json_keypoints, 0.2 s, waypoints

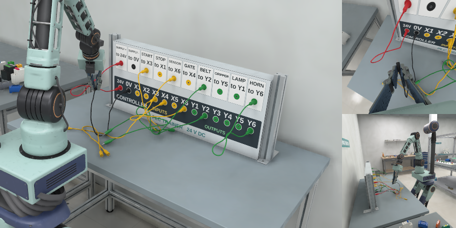R 491 204 198, 43 26 -87, 52 -85 -1, 11. Base. Camera -715 -863 796, 79 46 -41, 52 -85 6
{"arm": {"points": [439.6, 171.9, 301.4, 482.5, 217.0, 197.7, 498.7, 190.4, 197.5]}, "base": [0.0, 0.0, 0.000]}

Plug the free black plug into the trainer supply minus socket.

{"arm": {"points": [460.0, 169.8, 316.4, 511.8, 202.1, 212.6, 519.4, 183.3, 212.5]}}
